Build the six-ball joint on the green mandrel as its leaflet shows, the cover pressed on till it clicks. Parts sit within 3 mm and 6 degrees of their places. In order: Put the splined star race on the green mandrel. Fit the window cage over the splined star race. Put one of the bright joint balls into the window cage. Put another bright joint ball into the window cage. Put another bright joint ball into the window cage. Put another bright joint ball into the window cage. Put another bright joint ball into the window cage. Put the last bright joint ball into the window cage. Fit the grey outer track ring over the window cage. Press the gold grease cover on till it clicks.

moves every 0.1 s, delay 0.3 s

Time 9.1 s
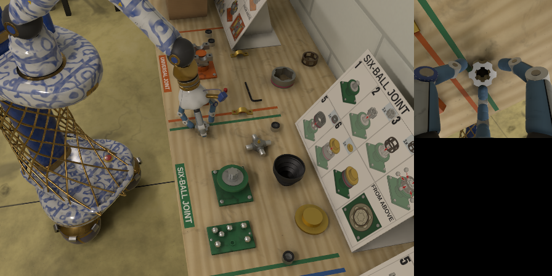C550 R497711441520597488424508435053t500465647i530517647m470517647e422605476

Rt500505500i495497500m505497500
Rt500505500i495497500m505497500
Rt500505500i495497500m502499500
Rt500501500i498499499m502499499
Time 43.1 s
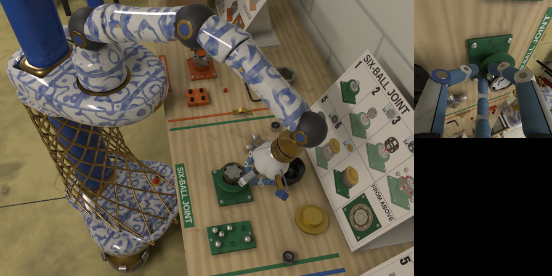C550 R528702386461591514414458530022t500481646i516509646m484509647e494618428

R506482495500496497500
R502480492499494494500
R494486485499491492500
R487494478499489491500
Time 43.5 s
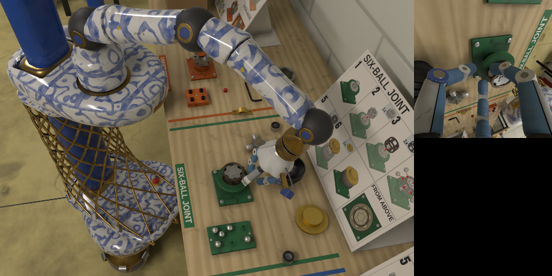C550 R530698385461591514413459529025t500479647i518510647m482510647e494620427

R484498473499488490500
R483498472499487489500
R483499473499487489500
R483500473498487489500
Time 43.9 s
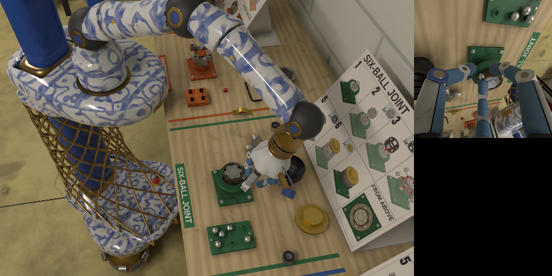C550 R528693377472596508406471516025t500479647i518510647m482510647e490610427

R484503474498488490500
R485507476499489490500
R488515481499490491500
R492521486499492493500
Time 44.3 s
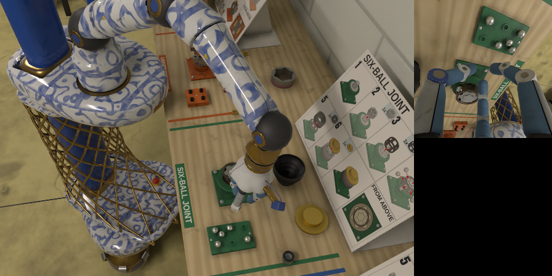C550 R521694365487599502401487497025t500479647i518510647m482510647e482601423

R495521492499495496500
R497516496500497497500
R499508498
hold
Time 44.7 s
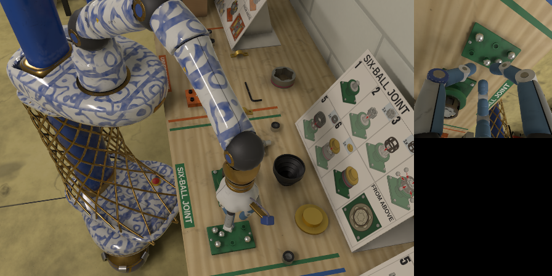C550 R516701358498600500401498484025t500479647i518510647m482510647e477600417

hold
R500500501
R500501501
R501507501
R503514502
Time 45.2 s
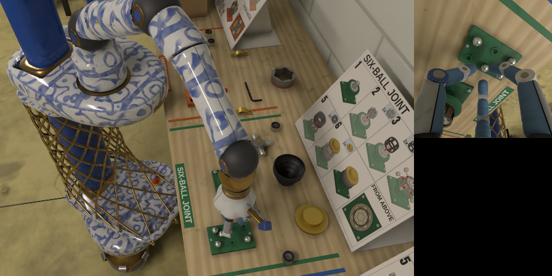C550 R516704357500600500402500482025t500479647i518510647m482510647e476601415

R502515502
R501512501
R500507500
hold
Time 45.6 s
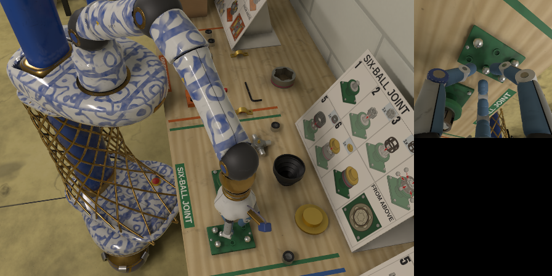C550 R517707357500600500402500482025t500479647i518510647m482510647e477603415

hold
Ri498499500m502499500
Rt500502500
hold
Ri498499500m502499500
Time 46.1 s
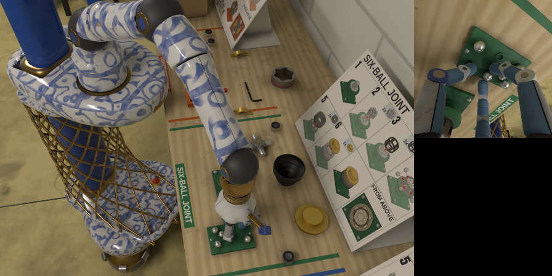C550 R517711358500600500402501482024t500479646i517510647m483510647e478605414

Ri498499500
Rm502499500
Rt500501500i498499500
Rm502499500
Ri499498500
hold
Rt500500501
Ri498499500
R500499500i498500500
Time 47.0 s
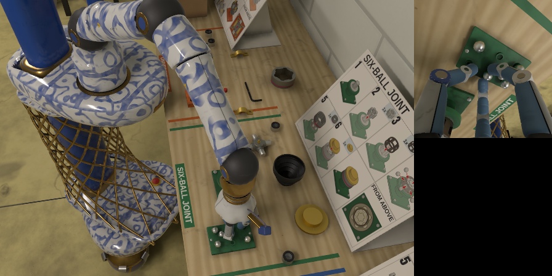C550 R517711357500600500402500482019t500482646i515508647m485509647e478605414

R500491500
R500482501499500501500
R501473506499498502500e496485509
R504468512499495503500e497482513
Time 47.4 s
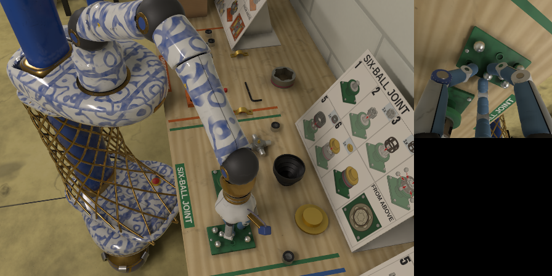C550 R517711357500600500402500482018t500482647i515507648m485508647e477605414

R507468521497492506500e503481522
R510472531496490509500
R513483540496488510500
R515494544496487510500
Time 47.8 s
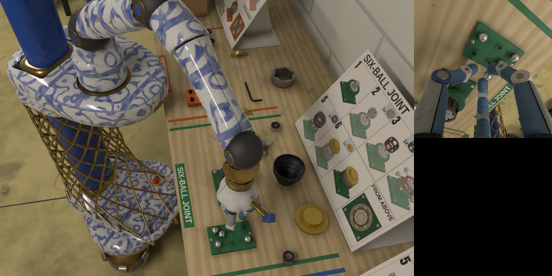C550 R518700360498600499402498478018t500482647i515508648m485508647e476598418

R516499545495487511500
R516500545495487511500
R515501545496487510500
R513503541496488510500
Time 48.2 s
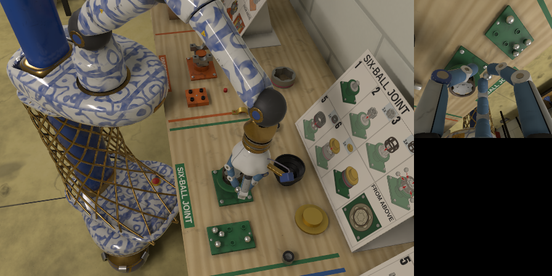C550 R522692376485599491409483462018t500482647i515508648m485508647e481592433

R507510529496490509500
R502516517497491507500
R499518507498494505500
R497515501499497503500
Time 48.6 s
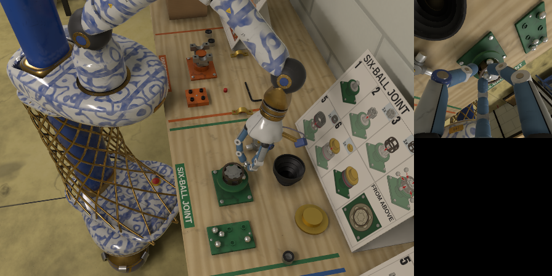C550 R529692395473594479422466447018t500482647i515508648m485508647e487592447

R498509499500498501500
R499503499500499500500
hold
hold
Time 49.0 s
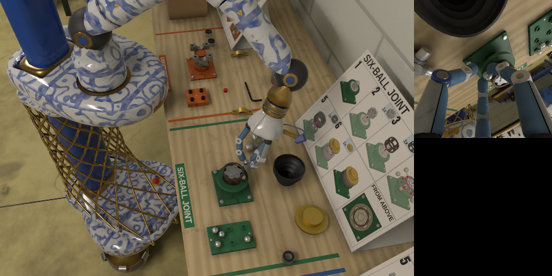C550 R528699399468591473430458442018t500482647i515508648m485508647e491596451

R496502498
R493505496
R493504495
R495501496
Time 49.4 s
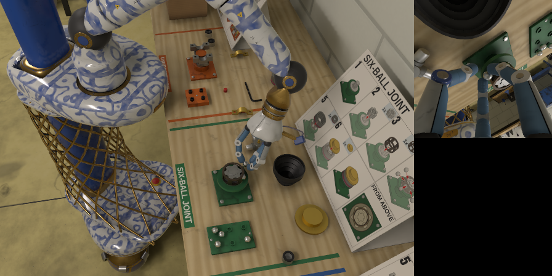C550 R528700399468591473431458441018t500482647i515508648m485508647e491597451

R497500498
R499500499
hold
hold
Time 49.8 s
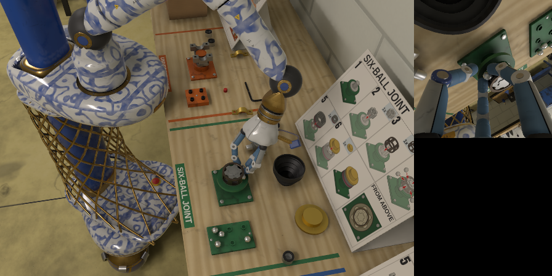C550 R525702397468591473431458441018t500482647i515508648m485508647e491596450

Rt500504500
Rt500507498
Rt500508497
Rt500508497
